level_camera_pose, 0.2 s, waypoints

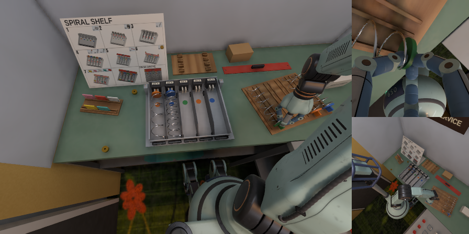R 457 544 232, 11 95 -29, 30 -31 -90, 4, tips 0 -13 145, 6 6 144, -6 6 144. Base. Camera 602, 0 90 43, 100 0 0
R614636308511595471530469410004t500500500i500500500m500500500 B500500500

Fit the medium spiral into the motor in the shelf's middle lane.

R614636308511595471530469410001t500515492i485489489m515489489
